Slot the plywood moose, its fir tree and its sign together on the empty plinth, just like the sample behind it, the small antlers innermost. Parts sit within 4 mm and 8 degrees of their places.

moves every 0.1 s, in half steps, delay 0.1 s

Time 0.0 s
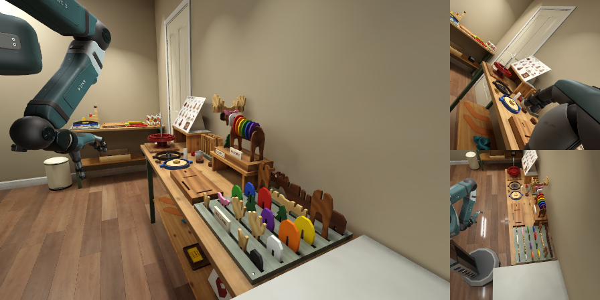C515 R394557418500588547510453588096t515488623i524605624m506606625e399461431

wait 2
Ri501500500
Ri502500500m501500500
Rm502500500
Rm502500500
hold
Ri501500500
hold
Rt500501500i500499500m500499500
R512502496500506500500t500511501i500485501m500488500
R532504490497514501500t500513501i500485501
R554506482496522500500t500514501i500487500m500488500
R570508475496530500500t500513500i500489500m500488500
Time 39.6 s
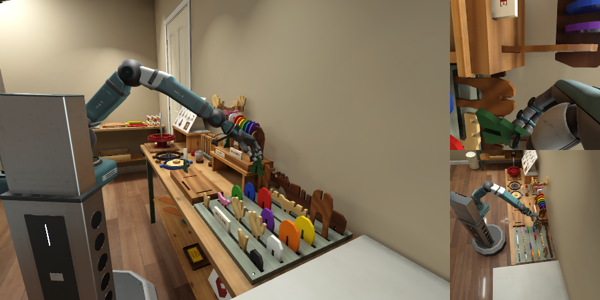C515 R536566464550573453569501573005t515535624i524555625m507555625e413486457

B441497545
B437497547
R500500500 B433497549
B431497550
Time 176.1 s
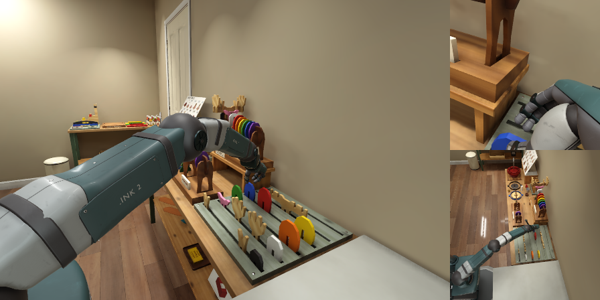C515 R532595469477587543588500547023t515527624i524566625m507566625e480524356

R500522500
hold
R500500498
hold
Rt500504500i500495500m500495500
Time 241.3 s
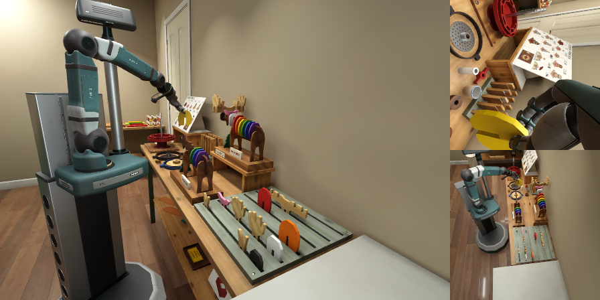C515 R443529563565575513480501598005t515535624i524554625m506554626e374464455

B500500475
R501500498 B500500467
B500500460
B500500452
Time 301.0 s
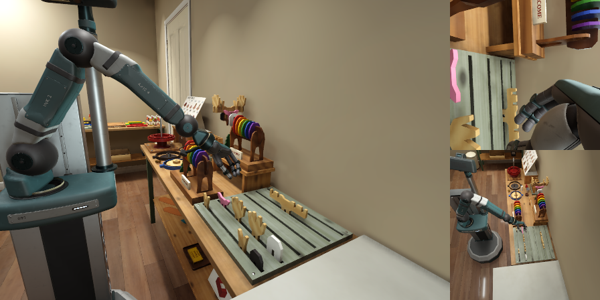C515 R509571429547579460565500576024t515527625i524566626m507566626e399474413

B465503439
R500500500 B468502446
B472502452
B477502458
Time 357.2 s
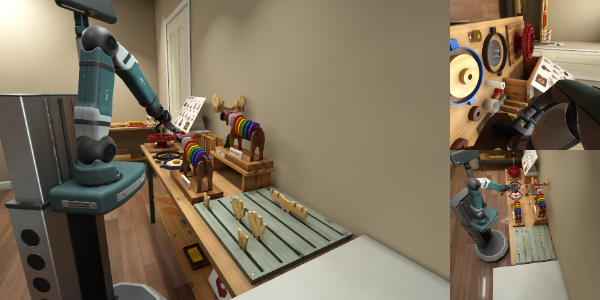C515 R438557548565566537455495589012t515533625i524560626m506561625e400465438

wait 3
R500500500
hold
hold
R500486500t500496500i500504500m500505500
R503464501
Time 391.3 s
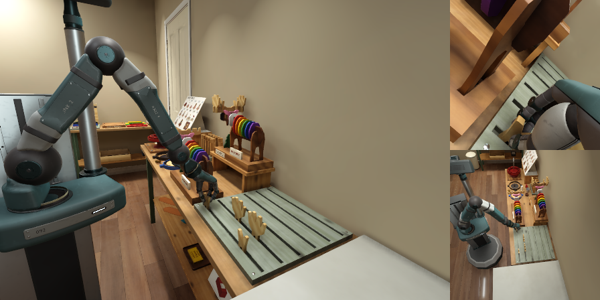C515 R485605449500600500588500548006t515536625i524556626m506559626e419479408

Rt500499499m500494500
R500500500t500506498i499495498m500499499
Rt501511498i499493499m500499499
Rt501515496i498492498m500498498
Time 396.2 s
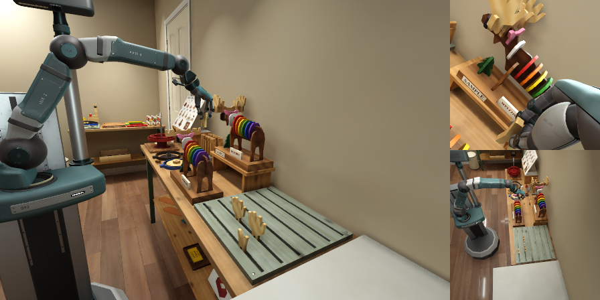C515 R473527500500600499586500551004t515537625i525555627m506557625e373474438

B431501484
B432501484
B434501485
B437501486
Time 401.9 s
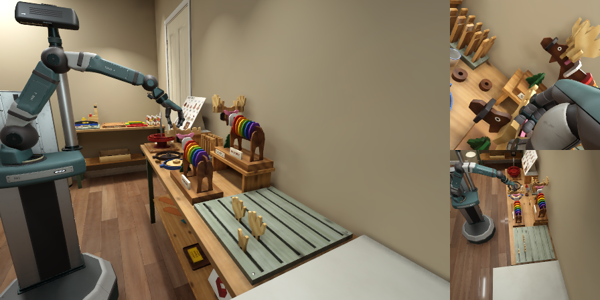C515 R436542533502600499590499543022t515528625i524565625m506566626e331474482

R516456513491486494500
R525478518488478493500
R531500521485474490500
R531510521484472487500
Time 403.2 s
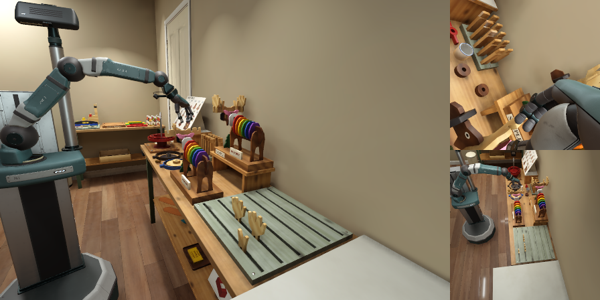C515 R448538540519596481569500572024t515528625i524566625m506566626e341482488

B502500500
B508500497
B517500493
B526500489
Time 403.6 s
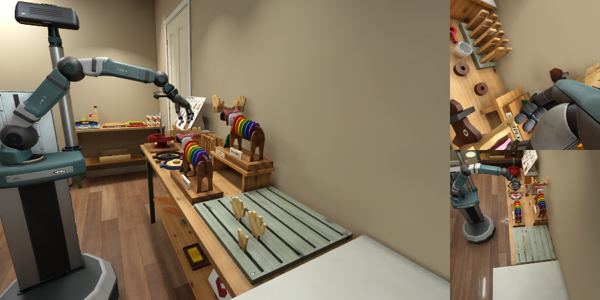C515 R451538536519596480570500571024t515528625i524566625m506566626e344482485

B535500487
B542499484
B549499480
B555499479
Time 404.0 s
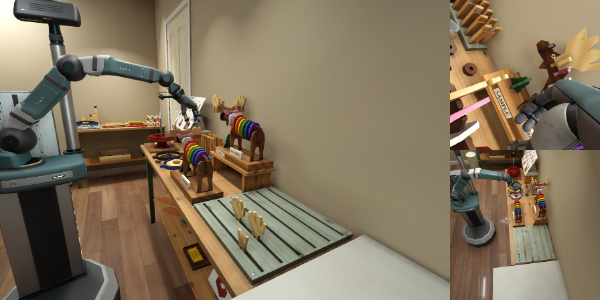C515 R465538513518596480574500568024t515528625i524566625m506566626e355482468

R499500497 B561499477
B564499475
B567498473
B569498472
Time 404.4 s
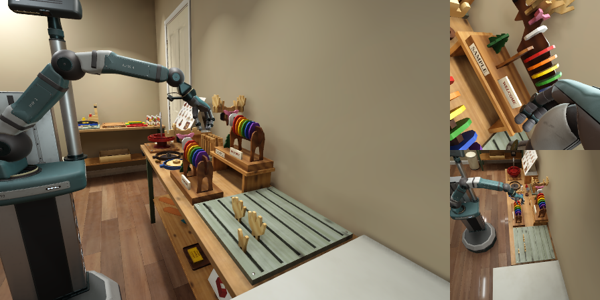C515 R484538477517596478579500562024t515528625i524566625m506566626e370482440

B569498473
B568498475
B566498475
B562499476
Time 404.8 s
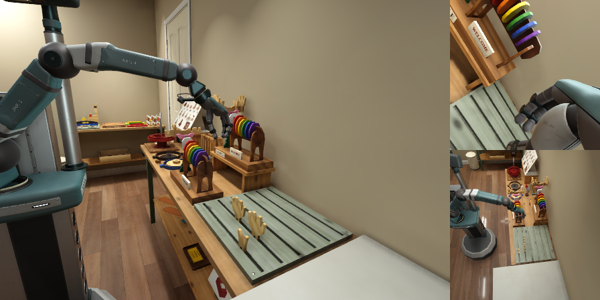C515 R501538437515596477583500555024t515528625i524566625m506566626e385482409

B559499478
B553499479
B547499481
R500498504 B540499484
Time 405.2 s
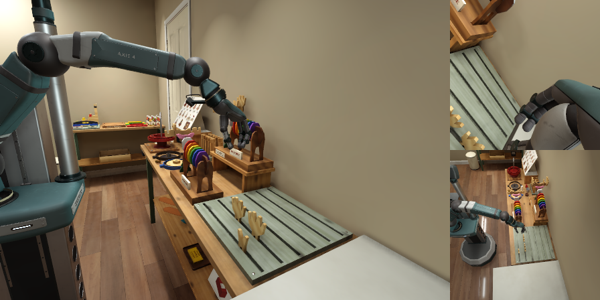C515 R513538404513596476587500549024t515528625i524566625m506566626e395482384

B532499488
R498500502 B523500491
B514500495
hold
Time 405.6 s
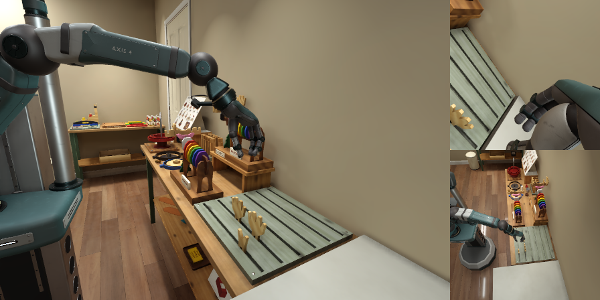C515 R517538389512596476588500547024t515528625i524566625m506566626e399482372

hold
hold
hold
hold
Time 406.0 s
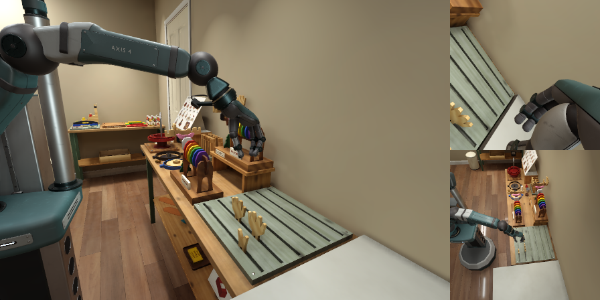C515 R517538389512596476588500547024t515528625i524566625m506566626e399482372

hold
hold
R500524500
R500550500
R500572500
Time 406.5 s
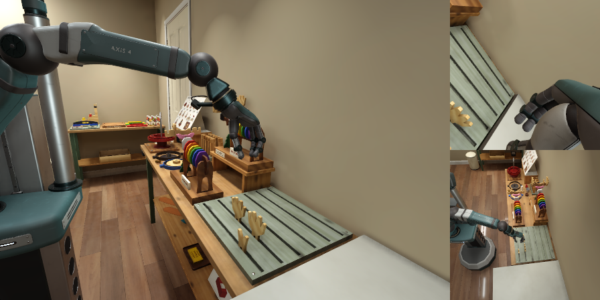C515 R517542389512596476588500547024t515528625i524566625m506566626e399482372

R500584500
R500590502
R500594502
R500594502
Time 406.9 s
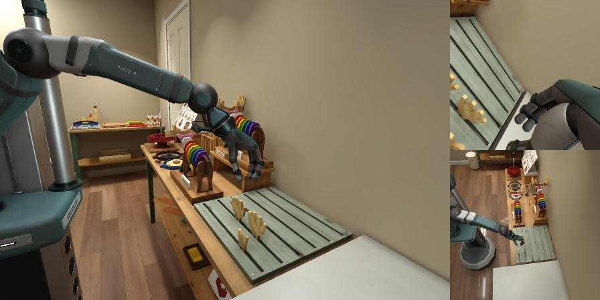C515 R517561389512596476588500547024t515528625i524566625m506566626e403485373

R500594502
R500592502
R500586502
R500574500
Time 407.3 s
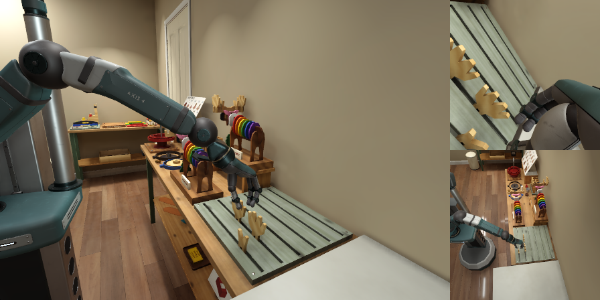C515 R517581389512596476588501547024t515528625i524566625m506566626e409491374

R500558500
R500532500
R498510502
hold
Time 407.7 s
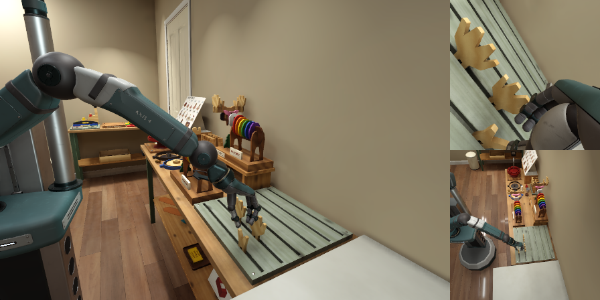C515 R517591389512596476588500547024t515528625i524566625m506566626e412494374

hold
hold
hold
R500518500
R500538500
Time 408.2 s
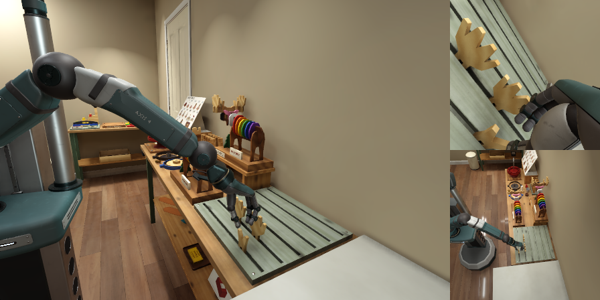C515 R517593389513596476588500547024t515528625i524566625m506566626e412495374

R500550500
R498550500
R498544500
R500534502
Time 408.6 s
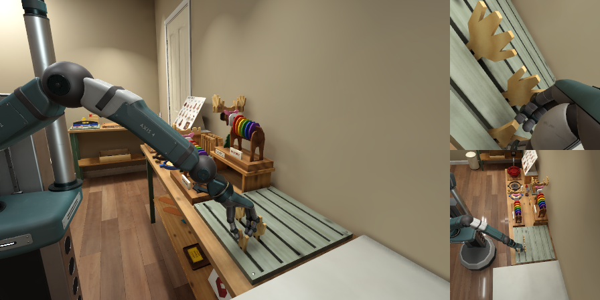C515 R517603389512596476588500547024t515528625i524566625m506566626e416500375

R500518502
R500504500
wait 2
Rt500507500i500495500m500494500
hold
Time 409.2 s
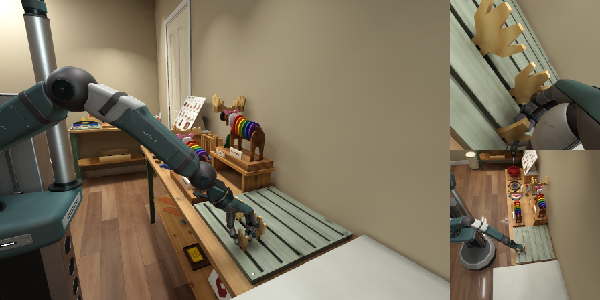C515 R517606389512596476588500547023t515528625i524566625m506566626e417501375

Rt500507500i500495500m500494500
Rt500506500i500495500m500494500
Rt500506500i500495500m500494500
Rt500506500i500494500m500494500
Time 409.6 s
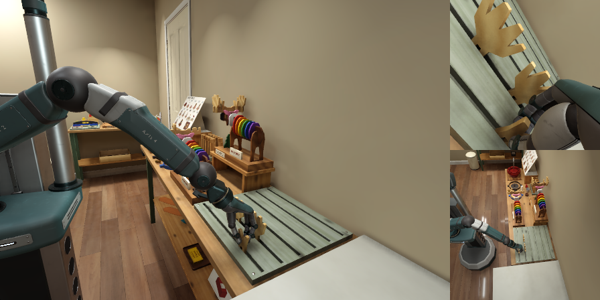C515 R517606389512596476588500547008t515536625i524560626m506558626e417501375

Rt500501499i500494500m500499499
Rt500507498i500498499m500497498
Rt501512496i499498498m500496497
Rt502516495i499497498m500494497
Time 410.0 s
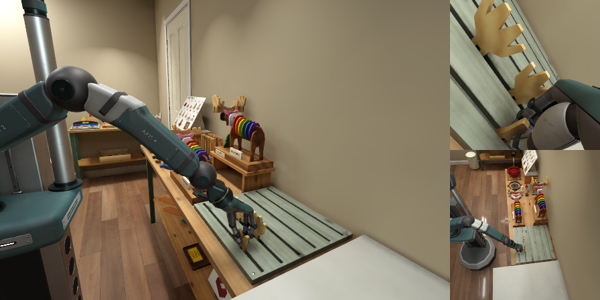C515 R517606389512596476588500547005t515536625i524556626m506557626e417501375

Ri499495498m499493497
Rt501513496m499493497
hold
Ri498494498
hold
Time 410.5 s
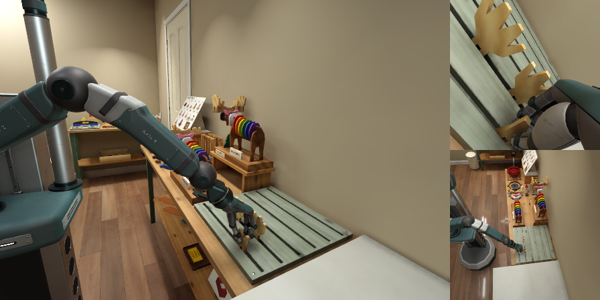C515 R517606389512596476588500547004t515538625i524557625m506557626e417501375

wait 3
R500496500
R500480500
R500460500
R498438500
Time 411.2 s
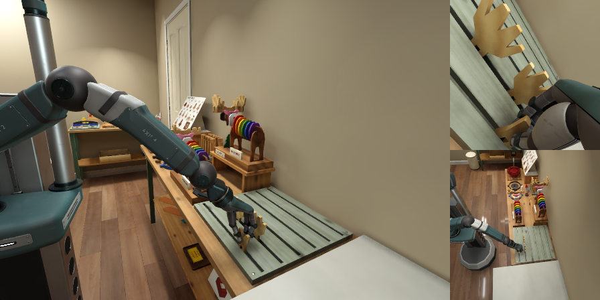C515 R517603389512596476588500547004t515538625i524557625m506557626e415499375

R498420500
R500406498
R500400498
R500400498
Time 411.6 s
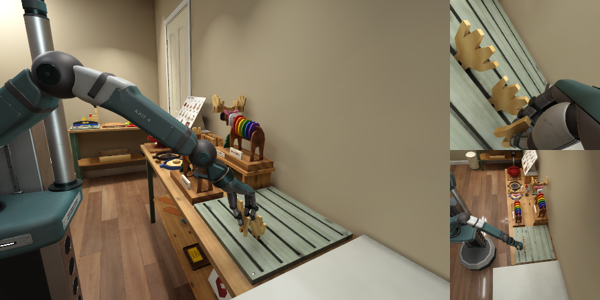C515 R517585389513596476588500547004t515538625i524557625m506557626e409491374

R500398498
R500398498
R500398498
R500398498498498500500
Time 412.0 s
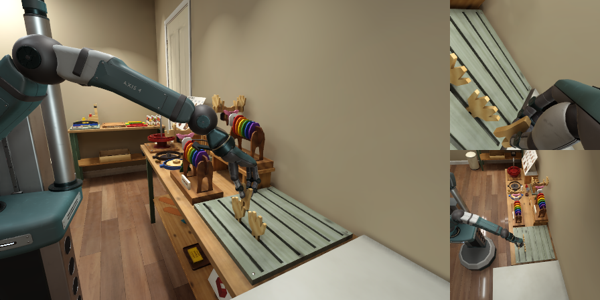C515 R517563389513596476588500547004t515538625i524557625m506557626e402485373

R500400498
R500400498500500500500
R498402498
R498412498
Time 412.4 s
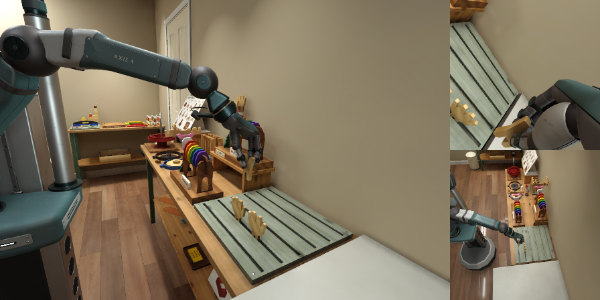C515 R517540389513596475588500548004t515538625i524557625m506557626e399482372

R500430498
R502460498
R500488500
R500500500
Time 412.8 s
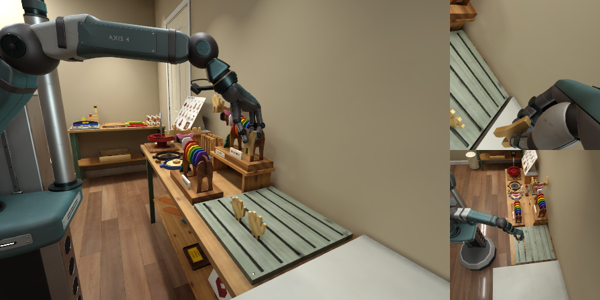C515 R517528389513596475588500548004t515538625i524557625m506557626e399482372

hold
hold
B497500500
B490500500
B483500501
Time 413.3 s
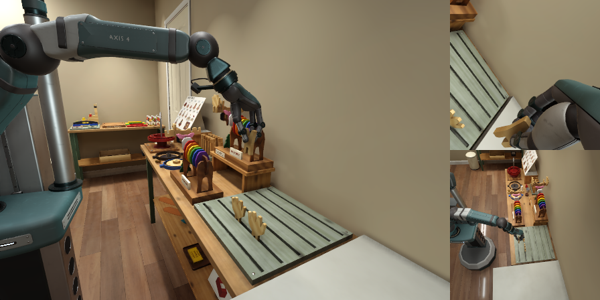C515 R517528389513596476588500548004t515538625i524557625m506557626e398482374

B477500501
B470500501
B464500501
B458500502
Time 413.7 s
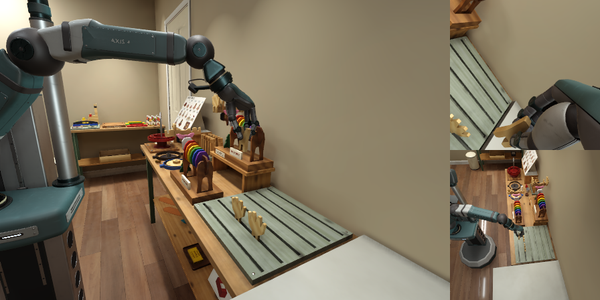C515 R513528400513596476588500548004t515538625i524557625m506557626e394482386

B453500502
B448500502
B444500502
B439500502
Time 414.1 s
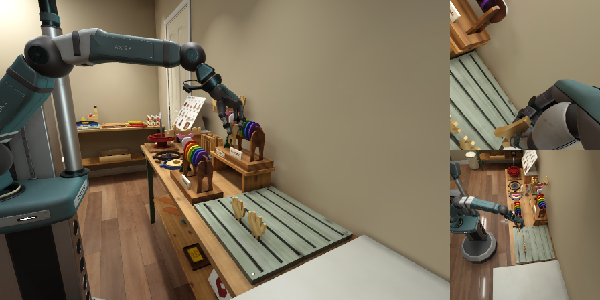C515 R505528421513596476588500548004t515538625i524557625m506557626e386482407

B436500502
B433500502
B431500502
B429500502
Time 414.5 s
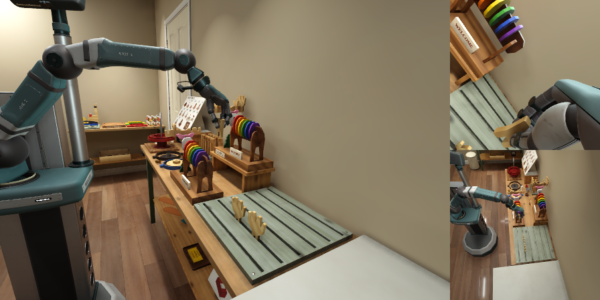C515 R494528448513596476587500549004t515538625i524557625m506557626e375482434

B428500502
B428500502
B428500502
B429499503
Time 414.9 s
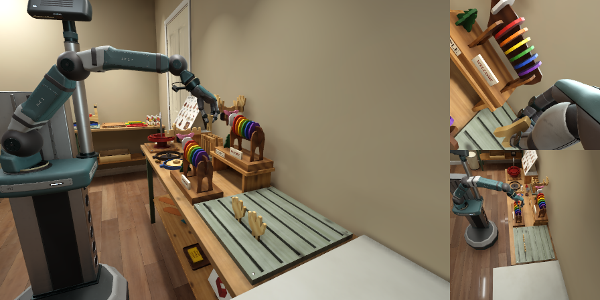C515 R482528479513596476587500549004t515538625i524557625m506557626e363482464

B431499503
B434500500
B437500499
B440500501
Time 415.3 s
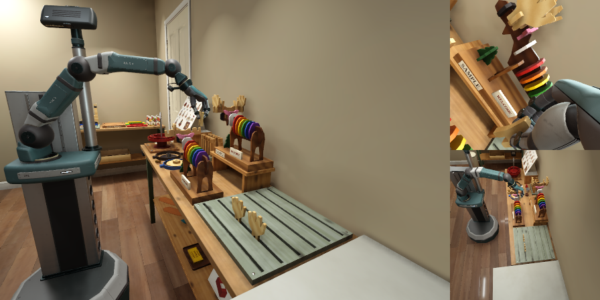C515 R471528507513596476587500550004t515538625i524557625m506557626e352482492

B444500502
B448500502
B453500502
B459500501
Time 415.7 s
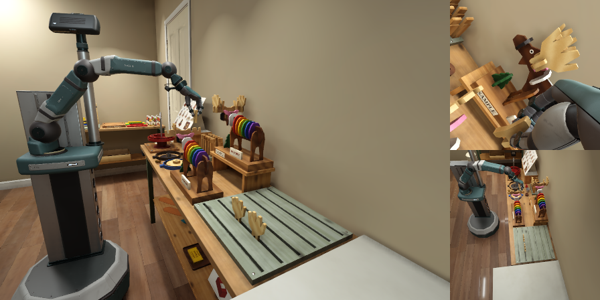C515 R462528531514596476587500550004t515538625i524557625m506557626e343482513

B465500501
B471500501
B478500501
B485500500
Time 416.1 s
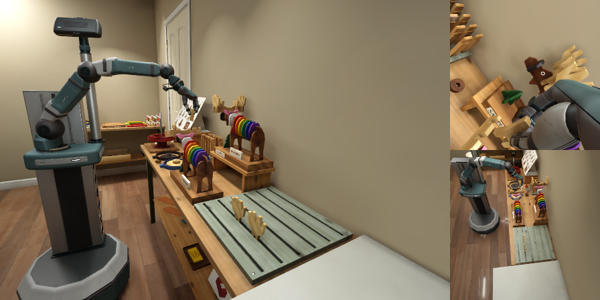C515 R456528545514596476586500550004t515538625i524557625m506557626e338482525

B491500500
hold
hold
hold
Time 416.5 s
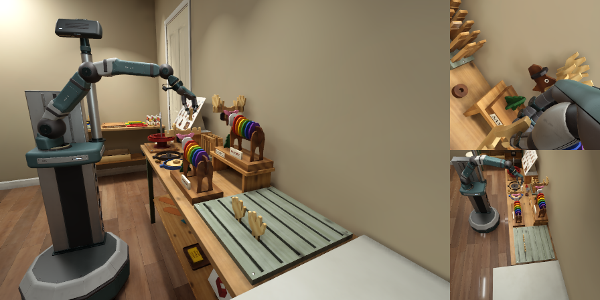C515 R454528548514596476586500550004t515538625i524557625m506557626e337482528

hold
hold
R503514484502504496500
R509528471505508490500
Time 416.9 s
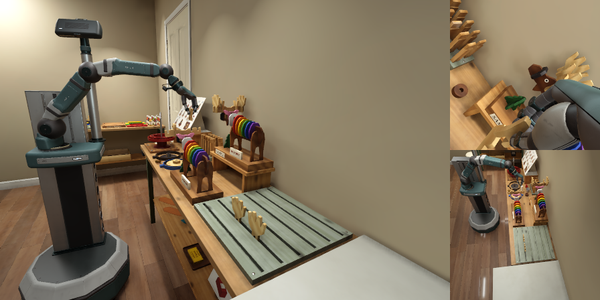C515 R455528548514596476587500550004t515538625i524557625m506557626e337482527

R507536472505508490500
R503534484
R501522494500502498500
hold
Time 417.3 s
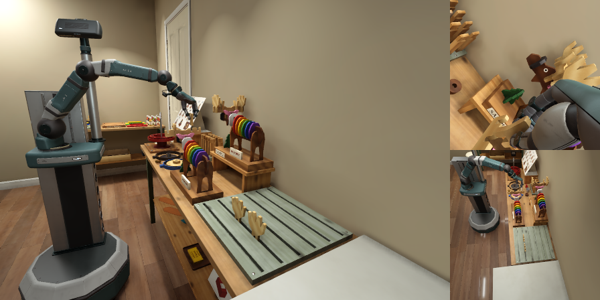C515 R456536543518596477589494546004t515538625i524557625m506557626e335480526

hold
hold
R500502500
R498506500500500498500
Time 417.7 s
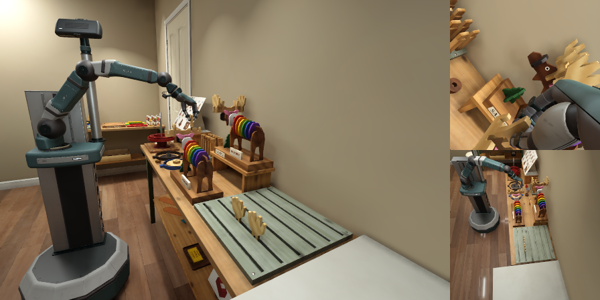C515 R456536543518596478589494546004t515538625i524557625m506557626e335480526

R498510502
R498512502
R500514500
R500516500
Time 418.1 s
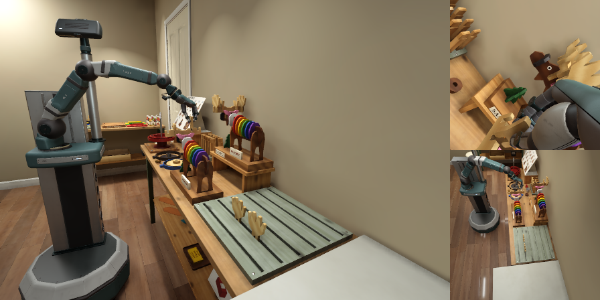C515 R456539543519596478589493546004t515538625i524557625m506557626e335480526

R498520500
R498522500
R500520500
R500514500
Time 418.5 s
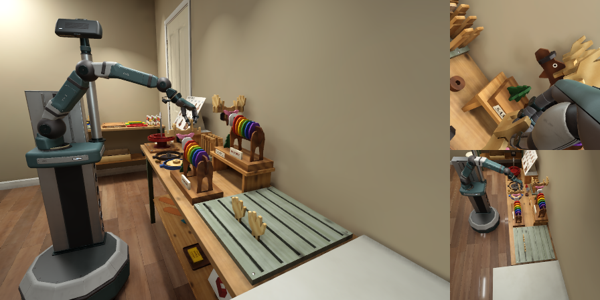C515 R456543543519596478589493546004t515538625i524557625m506557626e335481526

R500506500
hold
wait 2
R498500502
hold
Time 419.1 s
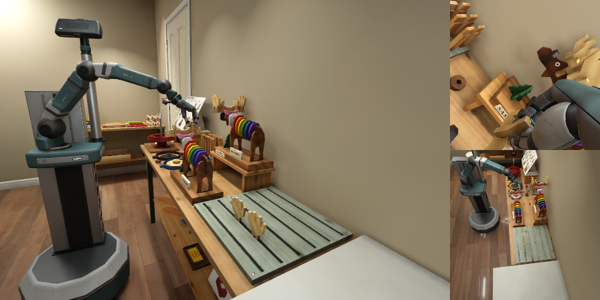C515 R456544543519596478589493546004t515538625i524557625m506557626e335481526

Rt501510497i500496498m500495498
Rt500503499i500499499m500498499
R500498502t500499500i500501500m500501500
Rt500497500i500503500m500503500
